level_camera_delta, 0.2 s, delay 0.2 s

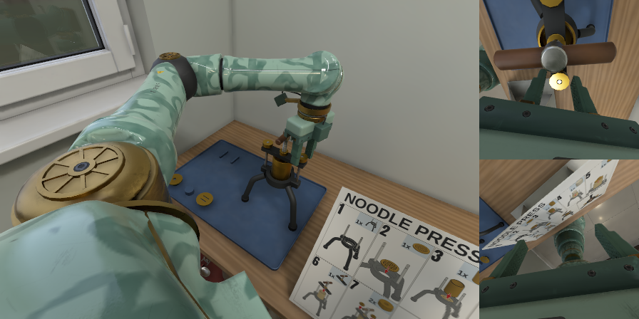R 358 229 122, 0 100 0, 50 0 -87, 110. L 162 366 445, 0 100 0, 82 0 57, 40. Base. Camera 1456, 0 64 76, 100 0 0

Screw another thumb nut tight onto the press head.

R500500500 L500500500500500500500 B500500500
